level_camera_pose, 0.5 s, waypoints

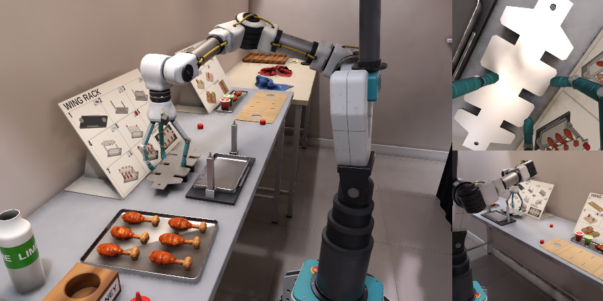R -187 512 993, 0 100 0, -97 0 25, 85, tips 0 -56 199, 38 24 199, -39 24 199. Base. Camera 1399, 0 43 90, 100 0 0
R453628498500600500403500525085t500500500i500500500m500500500 B500500500

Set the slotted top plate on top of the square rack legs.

R468604496500600500403500526070t500516499i496487499m503489499
